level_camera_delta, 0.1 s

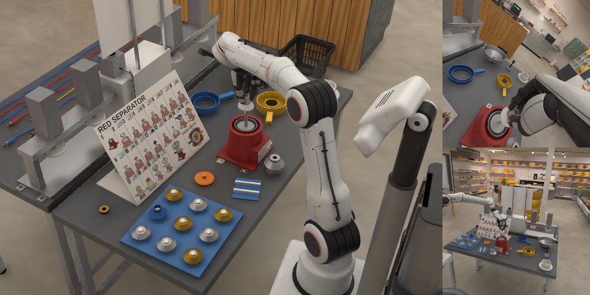R 85 1071 1528, 1 100 1, 57 -1 82, 10, tips 22 49 176, 34 78 178, 9 81 178, -14 61 80, -31 59 73. Base. Camera 2086, 0 65 76, 100 0 0

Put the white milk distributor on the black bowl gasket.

R501524500500500500490t499507498i500498499m500494497r500500500l501499501 B500500500
